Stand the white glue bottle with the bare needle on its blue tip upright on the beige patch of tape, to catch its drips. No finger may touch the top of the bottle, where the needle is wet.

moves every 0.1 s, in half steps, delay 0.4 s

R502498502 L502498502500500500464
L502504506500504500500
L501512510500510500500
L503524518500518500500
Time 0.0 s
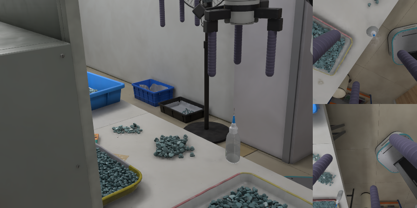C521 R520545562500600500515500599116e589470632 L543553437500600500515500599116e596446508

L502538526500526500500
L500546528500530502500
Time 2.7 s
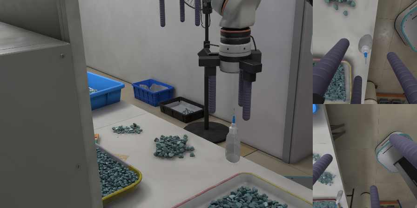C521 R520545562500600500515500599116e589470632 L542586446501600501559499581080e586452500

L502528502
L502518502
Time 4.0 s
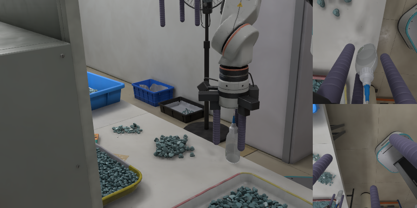C521 R520545562500600500515500599116e589470632 L542601445500600500558500582037e578458493

L500486500e499500512
L500472500e505494518
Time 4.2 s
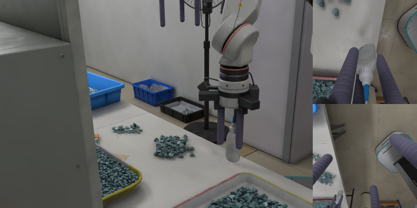C521 R520545562500600500515500599116e589470632 L542600446500600500558500582038e578458493

L502462502e513488519
L504460502e515488517
L504466502e511492515
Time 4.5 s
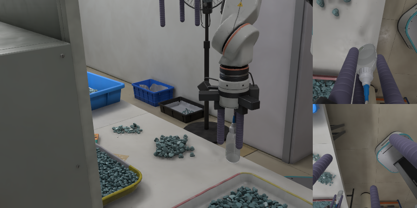C521 R520545562500600500515500599116e589470632 L542600446500600500558500582038e578458494

L502476500e507496511
L502486500
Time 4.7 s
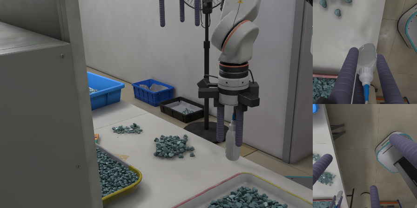C521 R520545562500600500515500599116e589470632 L541597445500600500558500582037e580456496

hold
hold
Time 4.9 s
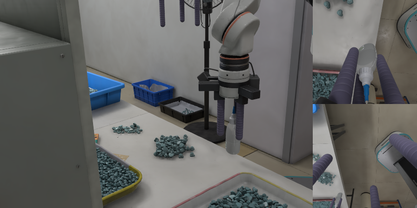C521 R520545562500600500515500599116e589470632 L542593446500600500558500582037e582454497

hold
L494494502500498500500
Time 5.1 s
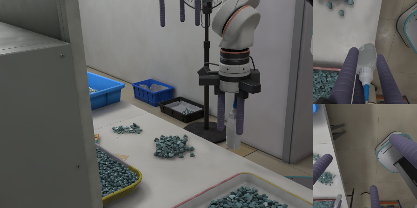C521 R520545562500600500515500599116e589470632 L542591445500600500558500582037e583454498

L484492503500494500500
L474488504500488500500
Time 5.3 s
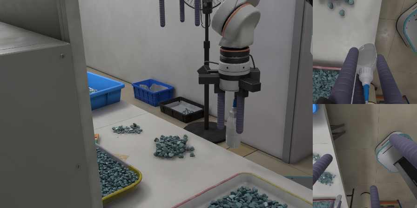C521 R520545562500600500515500599116e589470632 L542590446500600500558500582037e583454498

L463486508500482500500
L451486507500476502500
